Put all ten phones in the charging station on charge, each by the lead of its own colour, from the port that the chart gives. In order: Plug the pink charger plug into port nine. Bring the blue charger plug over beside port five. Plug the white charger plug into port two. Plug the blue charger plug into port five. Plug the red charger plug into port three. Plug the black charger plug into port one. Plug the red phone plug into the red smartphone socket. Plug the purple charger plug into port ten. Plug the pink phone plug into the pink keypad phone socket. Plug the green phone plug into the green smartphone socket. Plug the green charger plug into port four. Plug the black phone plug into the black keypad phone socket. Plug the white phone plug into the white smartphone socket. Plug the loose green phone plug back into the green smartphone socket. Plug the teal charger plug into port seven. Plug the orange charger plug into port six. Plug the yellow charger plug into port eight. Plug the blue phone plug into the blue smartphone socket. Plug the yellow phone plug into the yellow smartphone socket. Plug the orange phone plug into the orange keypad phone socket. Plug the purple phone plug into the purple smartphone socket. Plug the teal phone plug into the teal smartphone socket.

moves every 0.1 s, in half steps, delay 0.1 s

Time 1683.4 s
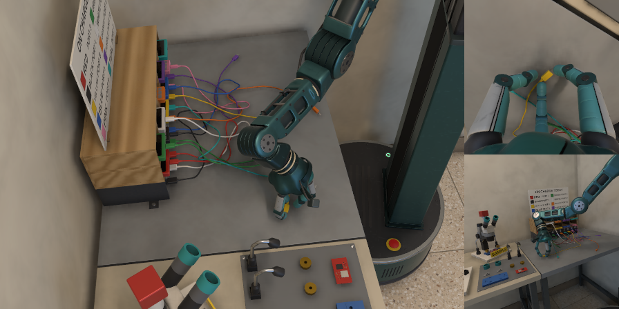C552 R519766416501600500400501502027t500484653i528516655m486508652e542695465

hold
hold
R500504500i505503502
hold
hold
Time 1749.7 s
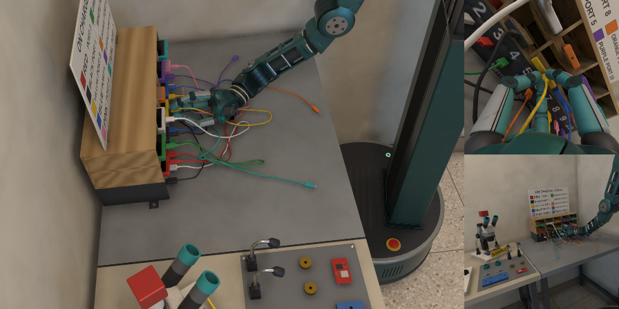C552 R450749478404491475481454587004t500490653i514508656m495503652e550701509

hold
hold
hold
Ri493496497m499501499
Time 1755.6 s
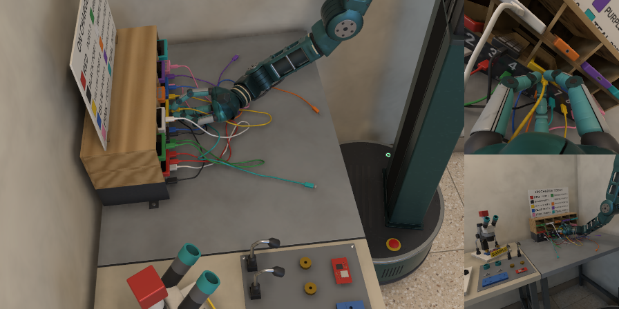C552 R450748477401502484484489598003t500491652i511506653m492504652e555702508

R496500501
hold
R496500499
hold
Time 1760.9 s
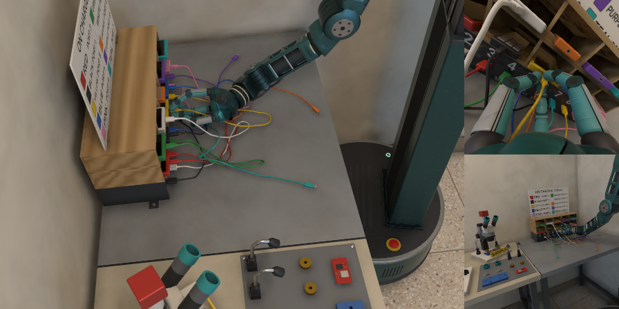C552 R449748477401502484484489598003t500492653i511506653m493504652e553702508

R489496501
hold
R489498501t500500499m503498498
Rm505497497
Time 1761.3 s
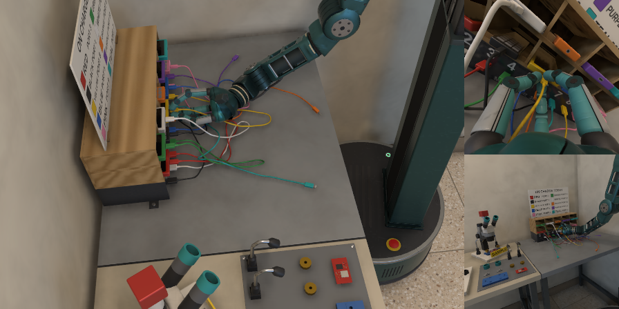C552 R449748477401502484484489598003t500492653i511506653m493504652e552702508

R487496501t500500498m506496496
Rm509495495
Rt500501499m511494494
Rt500502500m512493494
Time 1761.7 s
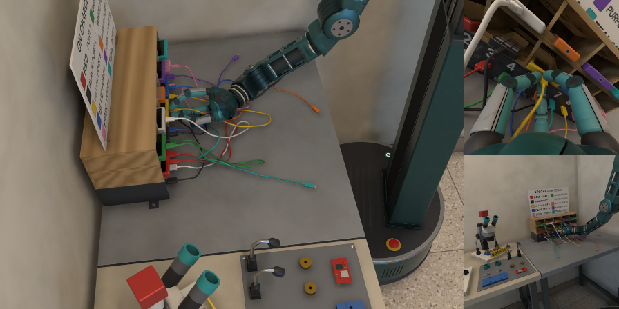C552 R448748477401502484484489598003t500491651i510506652m492505652e552702508

hold
hold
hold
hold
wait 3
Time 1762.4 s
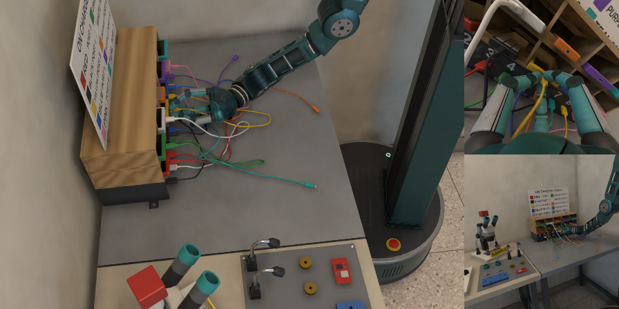C552 R448748477401502484484489598003t500491652i511506653m493504652e552702508

hold
R487498501
hold
R487498501
R487500501
R487498501
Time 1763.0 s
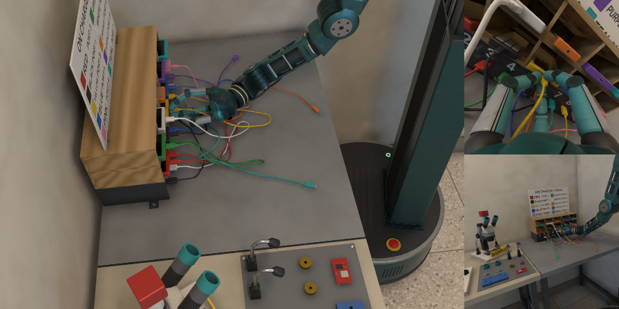C552 R448748477401502484484489598003t500491652i511506653m493504652e551701508

hold
R485498500
hold
Rt500501500m502499499
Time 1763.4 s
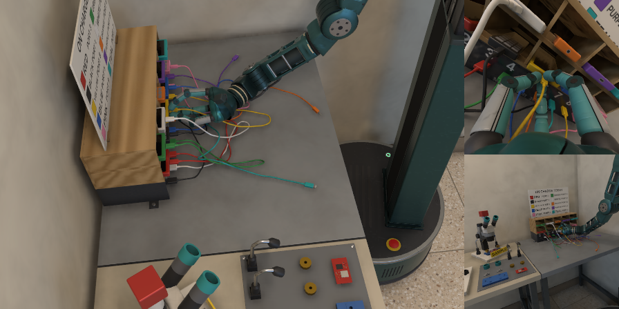C552 R448748477401502484484489598003t500491652i511506653m493504652e551701508

Rm504498498
R485498500m506496497
Rt500501501m509495496
Rm512493495
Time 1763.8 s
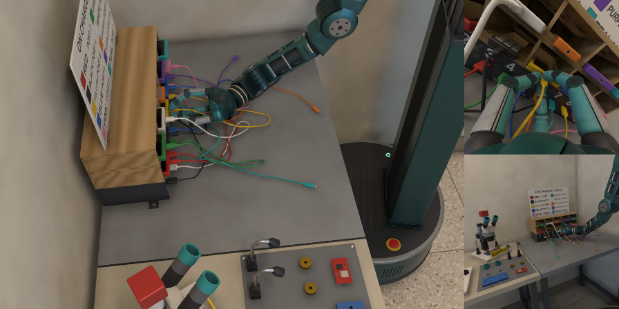C552 R448748477401502484484489598003t500491653i510506652m492505652e551701508

Rt500502500m512493494
hold
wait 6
R489498501
R494498500
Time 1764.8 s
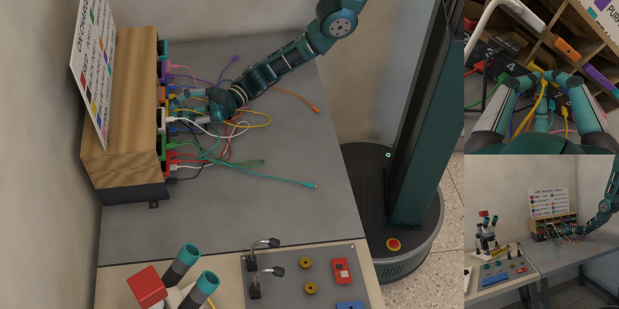C552 R448748477401502484484489598003t500492654i510506652m492504653e551701508

R496498501
R498498501
Rt500500498m503498498
R498500501t500500497m505497496
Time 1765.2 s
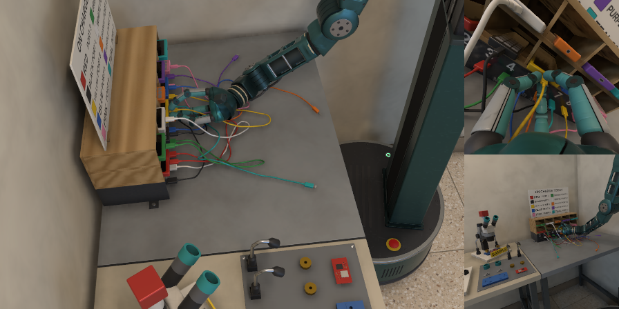C552 R448748477401502484484489598003t500492654i511506653m492505653e552702508

Rt500500497m507496495
Rm510494493
Rt500492498i507504500m500500497
Rt500491497m493504499
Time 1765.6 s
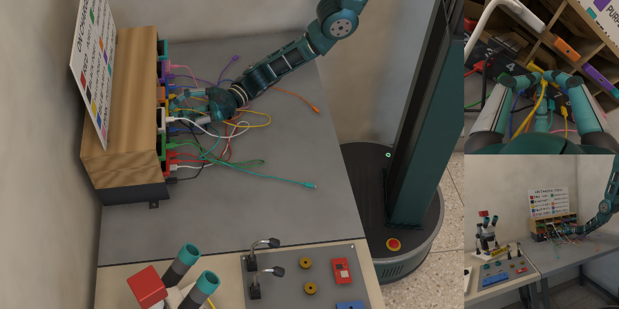C552 R448748477401502484484489598004t500491651i510506652m492505652e552701508

Rt500490500i508504499m492504499
Rt500497502i507504500m490506501
Rt500500503i502501500m497502502
Rm501499502
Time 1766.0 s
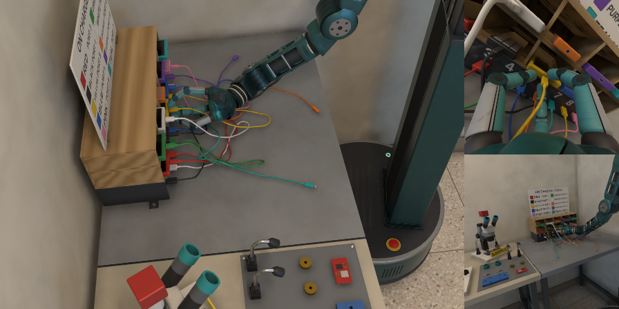C552 R448748477401502484484490598024t500481651i519511652m482510651e552701508

Rt500501501i498499500m504498501
hold
Rt500500501
Ri499500501
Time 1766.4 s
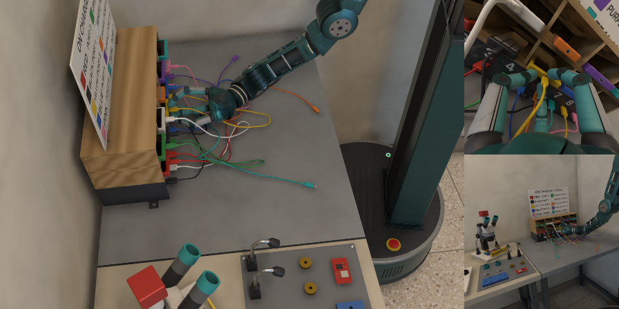C552 R448748477401502484484490598019t500482653i517510653m486508652e552701508

hold
hold
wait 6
R508498502
R517498505501500498500
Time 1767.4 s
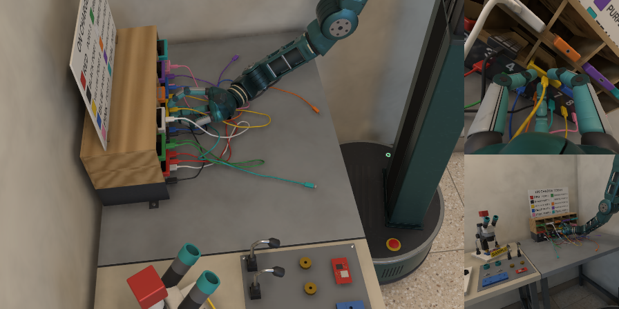C552 R448748477401502484484490598019t500482653i517510653m486508652e553702508

R525498507508502492500
R529496508515504490500
R521496506512504493500
hold
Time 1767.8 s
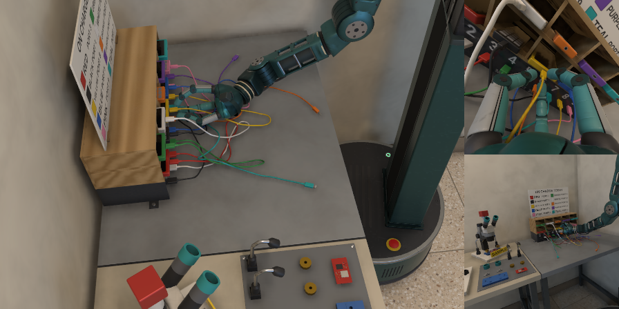C552 R454747479401509487485483597019t500482653i517510653m486508652e564704509

hold
hold
hold
hold
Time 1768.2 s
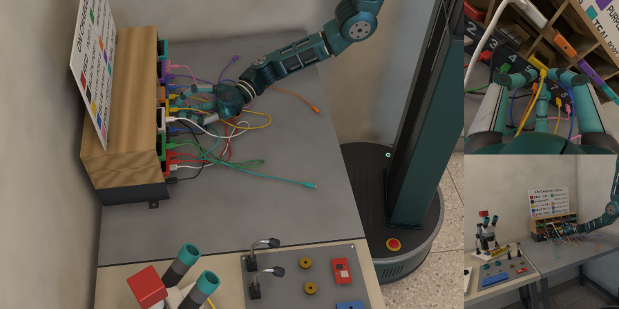C552 R453748479401509487485483597019t500482653i517510653m486508652e564704509

R502498501
hold
hold
hold
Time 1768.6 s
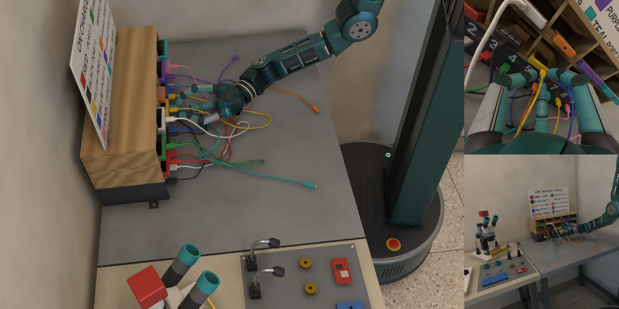C552 R453747479401509487485483597019t500482653i517510653m486508652e564704509

R498500501
R496500501
hold
hold
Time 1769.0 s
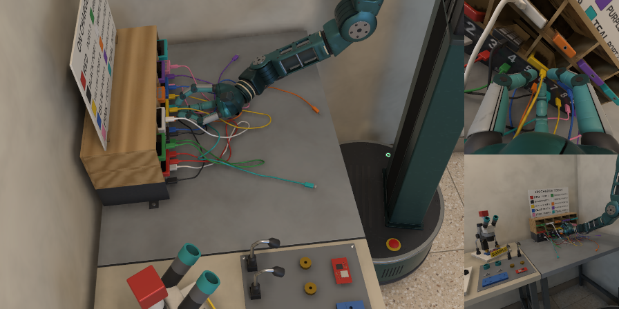C552 R453747479401509487485483597019t500482653i517510653m486508652e563704509

hold
Rt500506500i495497500m505497500
hold
Rt500507500i495497500m505497500
Rt500505500i495497500m504498500
